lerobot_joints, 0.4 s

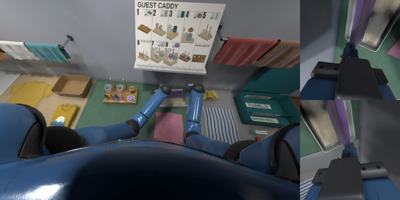R joints 9 9 98 7 -78 -103, 596 -269 169, 50 4 -87, 86 7 50, 4. L joints -37 21 82 -20 -79 -49, 578 -60 169, 50 5 -86, -86 -7 -50, 4. Torso joints 794. Base. Camera 95 4 901, 47 3 -88, 7 -100 0
{"right_j1.pos": 8.7, "right_j2.pos": 9.3, "right_j3.pos": 97.7, "right_j4.pos": 6.7, "right_j5.pos": -77.8, "right_j6.pos": -102.9, "right_grip.pos": 5, "left_j1.pos": -36.5, "left_j2.pos": 20.5, "left_j3.pos": 81.7, "left_j4.pos": -20.0, "left_j5.pos": -79.4, "left_j6.pos": -49.3, "left_grip.pos": 4, "t1.pos": 793.6, "forward.pos": 0.0, "left.pos": 0.0, "turn_left.pos": 0.0}

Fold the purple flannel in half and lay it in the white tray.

{"right_j1.pos": 7.8, "right_j2.pos": 14.1, "right_j3.pos": 88.7, "right_j4.pos": 6.8, "right_j5.pos": -72.0, "right_j6.pos": -102.6, "right_grip.pos": 4, "left_j1.pos": -34.0, "left_j2.pos": 24.8, "left_j3.pos": 72.7, "left_j4.pos": -20.5, "left_j5.pos": -72.8, "left_j6.pos": -49.6, "left_grip.pos": 2, "t1.pos": 793.6, "forward.pos": 0.0, "left.pos": -0.1, "turn_left.pos": 0.0}
